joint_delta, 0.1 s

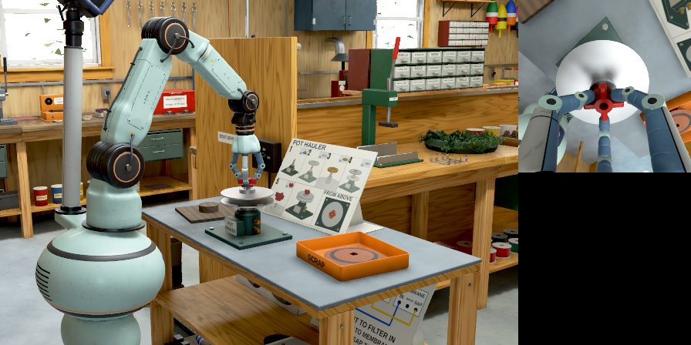R joints -9 17 110 -3 47 79, 450 64 186, 3 -2 -100, 37 -93 3, 38, tips 0 -25 145, 21 7 144, -30 17 147. Torso joints 313. Base. Camera -618 -1592 615, 55 81 -20, 83 -56 -1

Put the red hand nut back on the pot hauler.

R501499503500497496529t500480501i519515502m487508500 B500500500
